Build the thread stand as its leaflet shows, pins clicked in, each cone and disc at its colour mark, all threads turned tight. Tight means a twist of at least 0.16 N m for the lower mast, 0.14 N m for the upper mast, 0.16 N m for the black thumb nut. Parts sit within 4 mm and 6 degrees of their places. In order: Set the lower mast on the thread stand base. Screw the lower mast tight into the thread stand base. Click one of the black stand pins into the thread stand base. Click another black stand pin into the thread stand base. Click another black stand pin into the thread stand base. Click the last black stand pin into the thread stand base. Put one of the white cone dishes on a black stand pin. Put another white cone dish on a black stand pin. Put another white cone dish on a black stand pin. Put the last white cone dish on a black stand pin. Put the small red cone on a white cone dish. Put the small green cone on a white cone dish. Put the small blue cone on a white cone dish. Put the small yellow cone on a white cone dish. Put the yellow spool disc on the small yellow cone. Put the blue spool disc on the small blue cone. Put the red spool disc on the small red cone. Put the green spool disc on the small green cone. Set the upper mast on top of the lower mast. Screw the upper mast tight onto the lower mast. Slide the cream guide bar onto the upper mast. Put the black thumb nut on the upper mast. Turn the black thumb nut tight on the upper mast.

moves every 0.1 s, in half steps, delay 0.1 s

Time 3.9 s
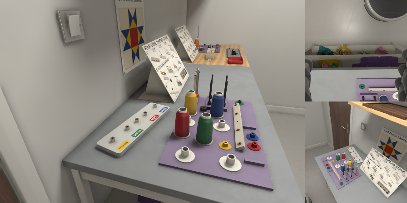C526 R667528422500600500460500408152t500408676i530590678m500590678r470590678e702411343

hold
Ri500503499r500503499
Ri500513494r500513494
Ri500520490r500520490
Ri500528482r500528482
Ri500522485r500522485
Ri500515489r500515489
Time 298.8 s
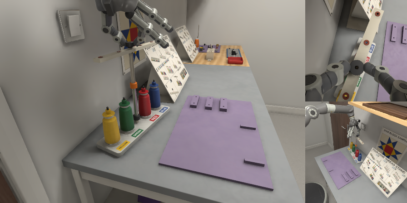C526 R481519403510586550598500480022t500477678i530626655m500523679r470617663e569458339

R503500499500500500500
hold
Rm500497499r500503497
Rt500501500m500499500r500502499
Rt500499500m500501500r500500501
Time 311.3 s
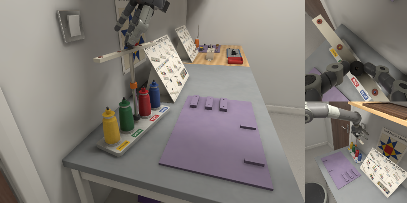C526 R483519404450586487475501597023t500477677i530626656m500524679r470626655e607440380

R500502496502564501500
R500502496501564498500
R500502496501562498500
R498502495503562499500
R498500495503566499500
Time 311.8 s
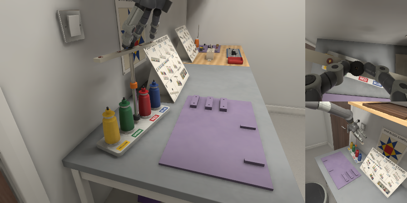C526 R482519404452586517535501594023t500477677i530626656m500524679r470626655e604430359

R497500497501568498500
R497500497501570498500
R495500496503576499500e436534451
R495502496503582499500
R494502498503582499500
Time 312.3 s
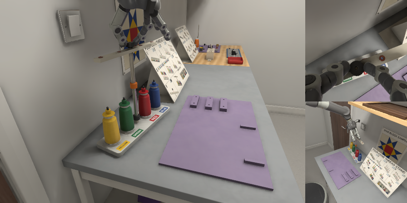C526 R482519403473586543585501552024t500477678i530626656m500524679r470626655e591434343

R494500500501576498500
R496500500501566498500
R496502500501558498500
R498502499501540498500
hold
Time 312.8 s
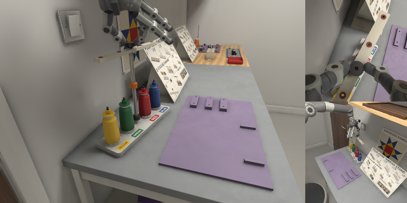C526 R481519403507586550599500486024t500477678i530626656m500524679r470626655e571455339

R503500499500502500500
hold
R501500498500500500500
Rt500502499m500498499
Rt500499500m500501500
Rt500498500m500502500
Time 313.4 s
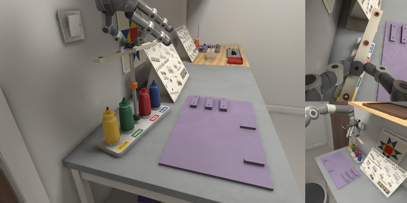C526 R481519403511586550598500479025t500476678i530626656m500524679r470626655e568459339

Rt500497500m500503500
R502500501500484500500t500496500m500504500
R504498502500462500500t500492499m500505499
R507494499500448500500t500495499i500499501m500502499r500499501
R507494499500436500500t500498499m500500499
R506498500499422502500t500501499
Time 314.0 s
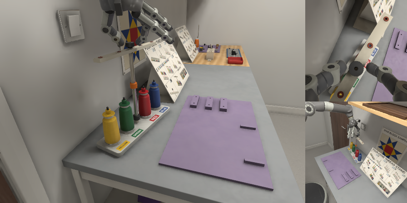C526 R482518403499586552600499503036t500469677i530626656m500529679r470626655e576448338

R508498501499414502500m500499500r500499501e592424539
R509496504497418501500
R505498504497422501500m500499500
R502500505497430501500
R504498506497434501500
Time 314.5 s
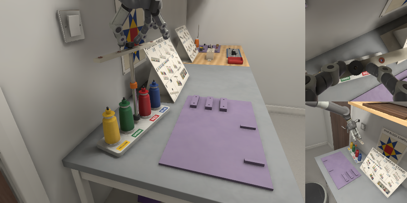C526 R482518403464586537571499571034t500470676i530625657m500528678r470625657e597431347

R504496506497436501500
R503498508497438501500
R501500507497436501500
R501500509497436501500
R499500508497434501500e515538589
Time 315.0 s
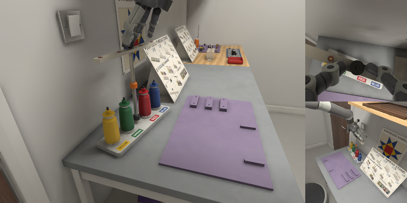C526 R483518404450586510517499599034t500470676i530625657m500528678r470625657e606431364

R499500508497432501500e508552594
R500500511497430501500
R498500510497428501500
R497502507497428501500
R497504507496438498500
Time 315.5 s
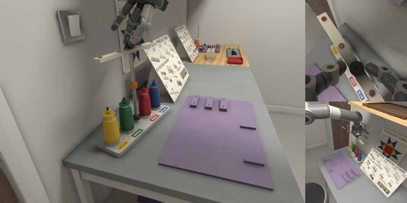C526 R482518405454586477454499589034t500470676i530625657m500528678r470625657e605445385

R498504506496446498500
R497502503498450499500
R497502503500460500500
R497502501500480500500
hold
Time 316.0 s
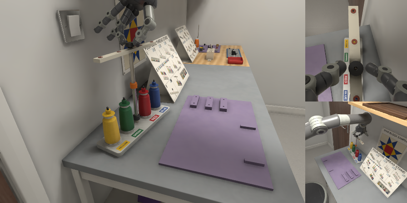C526 R482519405471586457416499555034t500470676i530625657m500528678r470625657e590465390

hold
hold
Rt500503501i500501499m500498501r500501499
hold
Rt500504500m500497500
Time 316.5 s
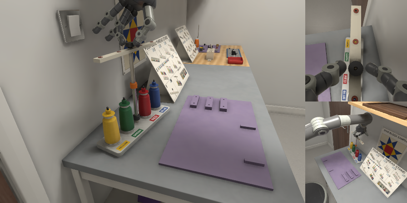C526 R482519405472586457415500553033t500470676i530625656m500527679r470625657e588466390

Rt500505500m500496499r500501499
Rt500505499m500496499
Rt500505500m500496500
Rt500505500m500497500
Rm500496500
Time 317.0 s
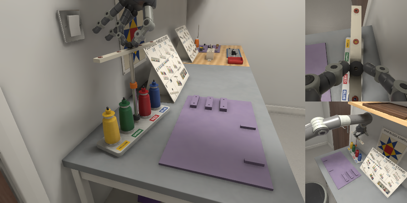C526 R482519405472586457415500553023t500476677i530626656m500523679r470626655e588466390

Rm500495499
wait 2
R502502501500520500500e531472513
R503502499500540500500
R505498498500546500500
R502500496500554500500
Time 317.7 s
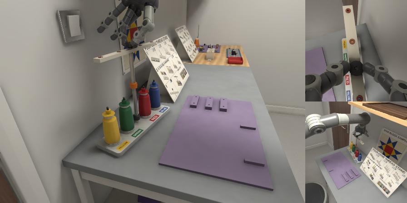C526 R482519405465586463427500568022t500477677i530626656m500522679r470626655e595460391

R502500496500566500500
R504500495502572501500
R501502492502572501500e528424427
R500500494500570500500e510432413
R502500494500568500500
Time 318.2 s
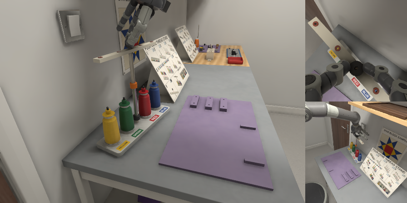C526 R482519404450586490482500598022t500477677i530626656m500522679r470626655e607440380

R500502496502564501500
R498502495503562499500
R498502495501562498500
R498502495501562498500
R498500495503564499500
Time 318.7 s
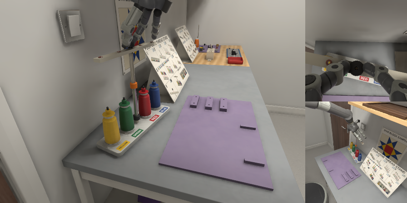C526 R483519404453586520541501591022t500477677i530626656m500522679r470626655e604430359

R495500496503568499500
R495500496503572497500
R493500495503576497500
R493500497503580499500e426552458
R493500497503582499500
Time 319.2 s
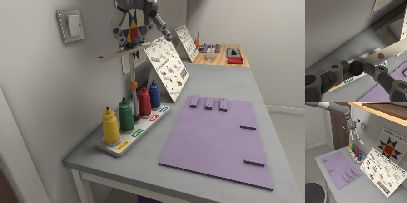C526 R482519403476586545589501545022t500477678i530626656m500522679r470626655e591434342

R494500500502576496500
R494500500502566496500
R496500500503558499500
R498500499502540501500
R498502499500516500500
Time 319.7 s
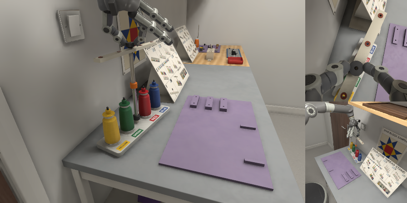C526 R481519403508586551599501483022t500477678i530626656m500522679r470626655e571455338

hold
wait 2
Rt500502500m500498500
Rt500499500m500501500
Rt500498500m500502500
R500500500500496500500t500497500m500503500
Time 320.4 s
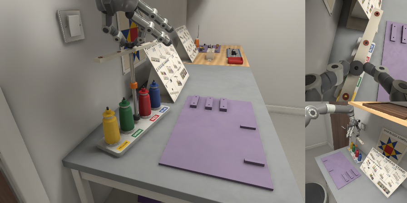C526 R481519403510586550598500480024t500476678i530626656m500523680r470626655e568459338

R502498501500476500500t500496500m500504500
R506496500500456500500t500492499m500506499
R509494499500444500500t500495499i500499501m500503499r500499501
R506496500500430500500m500501499
R506498502500418500500t500500499
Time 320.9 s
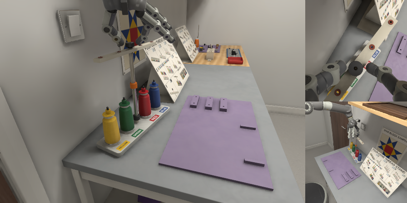C526 R482518403493586551599500515036t500469677i530626656m500529679r470626656e577447337

R508496501499416502500t500501499r500499501
R508496501497420501500m500499500
R505500504497426501500e565466562
R502500505497432501500
R504498506497434501500
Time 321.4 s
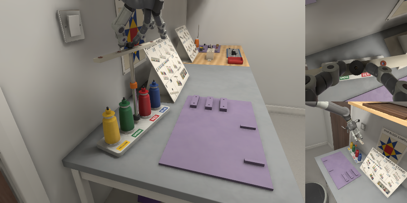C526 R482519403460586533562499578034t500470676i530625656m500527678r470625657e597431347

R504498506497436501500
R501500507497438501500
R501500509497436501500
R501500509497434501500
R499500508497434501500e511544592
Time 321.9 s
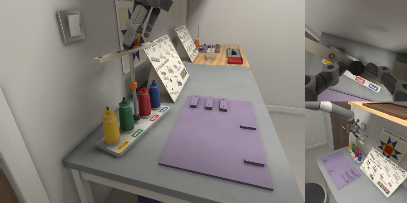C526 R483518404449586504506499600033t500470676i530625656m500527678r470625657e606432365

R499500508497432501500
R500500511497428501500
R497500507496426500500
R495502507496432498500
R497504507498442499500
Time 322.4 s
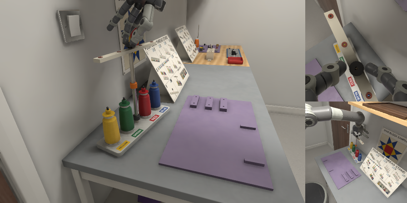C526 R482518405458586471443499582033t500470676i530625656m500527678r470625657e604447386

R497504503498448499500
R497502503498452499500
R497504501498468499500
hold
R502498501500498500500
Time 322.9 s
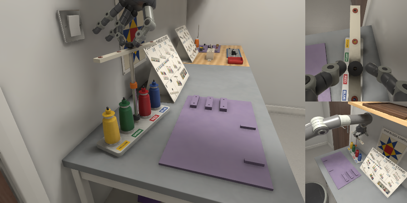C526 R482519405472586456415500553033t500470676i530625656m500527678r470625657e589466390

R502498501
Rt500505500i500501499m500497500r500501499
Rt500503501
Rt500503501
Rt500504500m500497500r500501499
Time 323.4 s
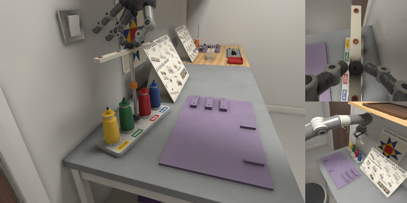C526 R482519405472586456415500553028t500473676i530626656m500525678r470626656e588466389

Rt500505500m500497500
Rt500505500m500497500
Rm500497500
Rm500496500
Rm500496499
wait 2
R500502500500520500500e533470509
R503502499500540500500
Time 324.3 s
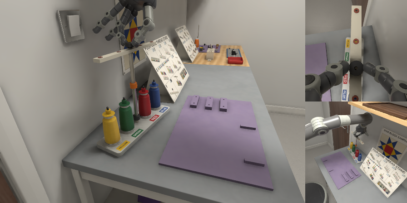C526 R482519405472586456415500553024t500476677i530626656m500523679r470626655e588466389

R505498498500548500500
R502500496500554500500e563430490
R502500494500566500500
R505498493500572500500
R503498493502572501500
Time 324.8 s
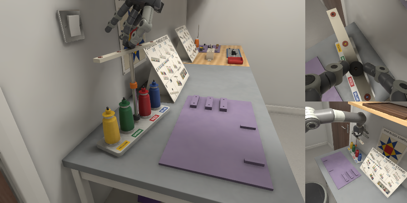C526 R482519405456586474450501587024t500476677i530626656m500523679r470626655e604448388

R500498494502570501500
R500500494502566501500
R500500496502564501500
R500500496500562500500
R498500495501562498500
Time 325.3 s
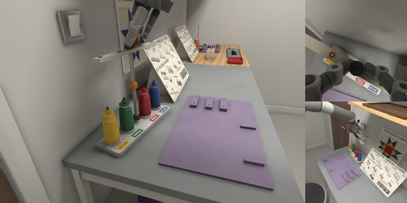C526 R483519404449586506513501599023t500477677i530626656m500523679r470626655e607432368

R498500495503562499500
R496498494503564499500
R495498496503568499500
R495500496503572499500
R495498496503576499500
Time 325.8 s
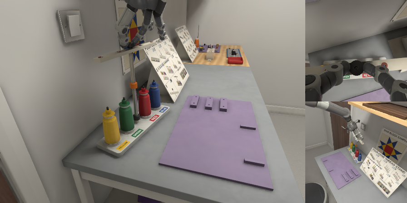C526 R482519404461586533567501574023t500477677i530626656m500523679r470626655e598431349

R493498497502580496500
R492500499502582496500
R494500500503576497500
R496498500503566499500
R496500500503560499500
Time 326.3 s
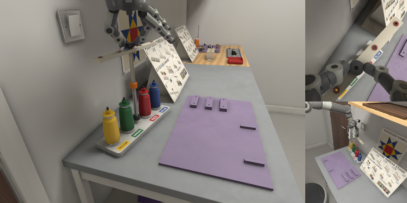C526 R482519403495586550600501510023t500476677i530626656m500523679r470626655e579445338

R496500500501542498500
hold
hold
hold
hold
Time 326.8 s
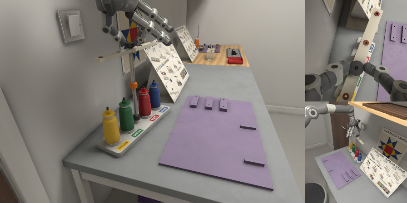C526 R481519403510586550598500480023t500476677i530626656m500523679r470626655e568459339

Rt500501500m500499500
Rt500499500m500501500
Rt500498500m500502500
R502500501500498500500t500497500m500503500
R504498502500478500500t500496500m500504500e529458499
R504496500500454500500t500493499m500505499
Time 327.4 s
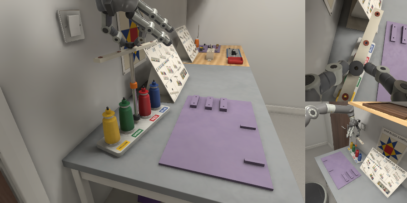C526 R481519403509586550598500483027t500474677i530626656m500525679r470626655e569458339

R507494499500442500500t500495499i500499501m500502499r500499501
R507496499499430502500t500498499
R506498500499418502500t500500499
R508496501499416502500r500499501
R507498503497420501500
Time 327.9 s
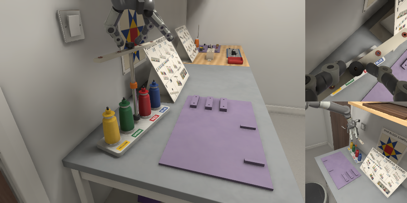C526 R482518404477586546589499546035t500470676i530625656m500528678r470625656e587437340

R505500504497426501500m500499500
R504500506497432501500
R504498506497436501500e545494569
R502498505497436501500
R501500507497436501500
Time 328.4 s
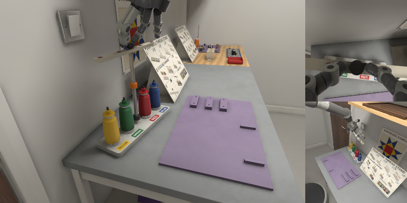C526 R483518404454586522541499591034t500470676i530625656m500527678r470625657e602430355

R501500509497438501500
R501500509497436501500
R499500508497434501500e512544590
R499500508497432501500e503556590
R500500511497428501500
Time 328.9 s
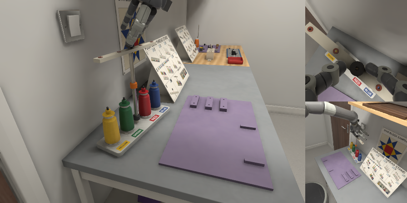C526 R482518404450586491481499598033t500470676i530625656m500527678r470625657e608436375

R499502508496424500500
R497502507496430498500
R495504507498442499500
R495502502498450499500
R497502501498452499500
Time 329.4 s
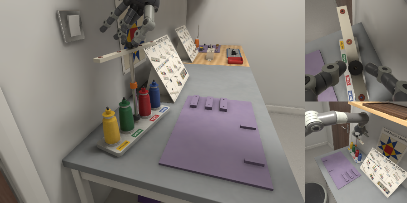C526 R482519405465586463427499568033t500470676i530625656m500527678r470625657e598455390

R497504501498468499500
R498504499498488499500
hold
hold
Rt500505500i500501499m500497500r500501499
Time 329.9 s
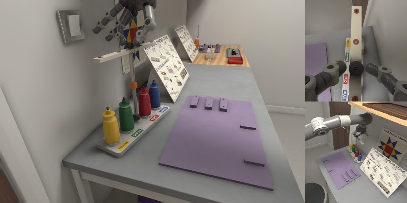C526 R482519405473586456415500553033t500470676i530625656m500527678r470625657e588467390

Rt500503501m500498501
Rt500503501
Rt500504500m500497500r500501499
Rt500505500m500496500
Rt500505500
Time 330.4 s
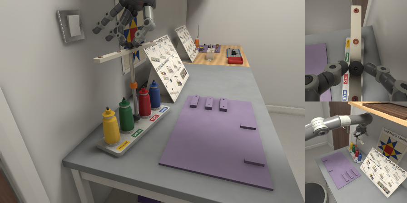C526 R482519405473586456415500553027t500474677i530626656m500524679r470626656e588467390

Rt500505500m500496499
Rm500495499
Rt500505500
Rt500505499
hold
R499500502
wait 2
R500500500500520500500
R503500499500540500500
